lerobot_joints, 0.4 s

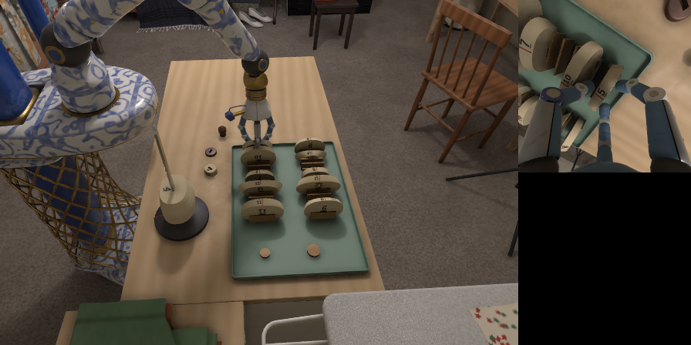R joints 14 50 15 101 -41 37 -58, 531 -69 63, -1 -20 -98, 3 98 -20, 38, tips 0 -26 146, 24 13 147, -24 14 147. Torso joints 592. Base. Camera 475 -846 803, 5 66 -75, 100 -8 0
{"j1.pos": 13.7, "j2.pos": 49.5, "j3.pos": 15.2, "j4.pos": 100.9, "j5.pos": -40.7, "j6.pos": 37.4, "j7.pos": -57.8, "grip.pos": 27, "thumb_x.pos": 0.0, "thumb_y.pos": -25.8, "thumb_z.pos": 146.3, "index_x.pos": 23.9, "index_y.pos": 13.3, "index_z.pos": 146.9, "middle_x.pos": -23.8, "middle_y.pos": 13.6, "middle_z.pos": 147.1, "t1.pos": 592.0, "forward.pos": 0.0, "left.pos": 0.0, "turn_left.pos": 0.0}

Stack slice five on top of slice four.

{"j1.pos": 14.0, "j2.pos": 49.6, "j3.pos": 15.3, "j4.pos": 100.9, "j5.pos": -40.6, "j6.pos": 37.3, "j7.pos": -58.0, "grip.pos": 5, "thumb_x.pos": 0.0, "thumb_y.pos": -9.9, "thumb_z.pos": 140.5, "index_x.pos": 3.4, "index_y.pos": 2.1, "index_z.pos": 137.1, "middle_x.pos": -3.4, "middle_y.pos": 1.9, "middle_z.pos": 137.2, "t1.pos": 591.9, "forward.pos": 0.2, "left.pos": 0.0, "turn_left.pos": 0.0}
